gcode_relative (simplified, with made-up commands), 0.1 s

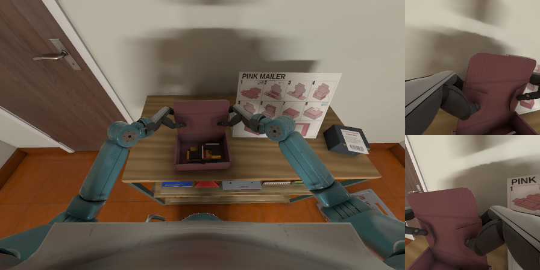R 499 -69 918, 3 79 -61, 99 4 9, 2, tips 15 37 122, 19 53 124, 4 53 123. L 492 76 919, 9 -79 -61, -99 -4 -9, 2, tips 15 -38 122, 17 -55 124, 4 -54 124. Base. Head 0 56. Camera 136 0 1357, 56 0 -83, 0 -100 0

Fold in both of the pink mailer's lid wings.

T1 G91 G1 X-0.6 Y-1.7 Z1.1 A0.0 B0.0 C0.0 S0.0
T1 M100 (thumb) 0.0 -7.2 2.1
T1 M100 (index) 0.6 5.5 2.2
T1 M100 (middle) -0.4 2.5 1.1
T2 G91 G1 X-1.0 Y1.1 Z0.5 A0.0 B0.0 C0.0 S0.6
T2 M100 (thumb) -0.5 7.2 2.2
T2 M100 (index) -1.1 -5.5 2.1
T2 M100 (middle) 0.0 -3.0 1.1
